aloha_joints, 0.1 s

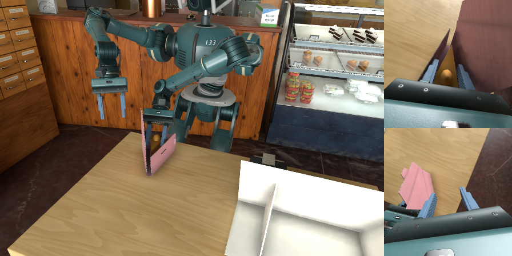R joints 117 31 -118 86 -71 54 14, 584 -113 185, 34 25 -90, 59 -81 0, 56. L joints 107 1 -124 99 -121 73 123, 521 5 70, 68 17 -71, 24 -97 0, 44. Torso joints 328. Base. Camera 1206 406 602, -80 -31 -51, -38 93 4
[1.869, 0.022, -2.162, 1.726, -2.118, 1.282, 2.142, 0.40, 2.047, 0.537, -2.062, 1.509, -1.246, 0.949, 0.240, 0.51, 0.328, 0.000, 0.000, 0.000]

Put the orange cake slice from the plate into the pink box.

[1.852, 0.003, -2.192, 1.712, -2.135, 1.262, 2.170, 0.38, 2.047, 0.537, -2.061, 1.508, -1.245, 0.950, 0.240, 0.51, 0.328, 0.000, 0.000, 0.000]
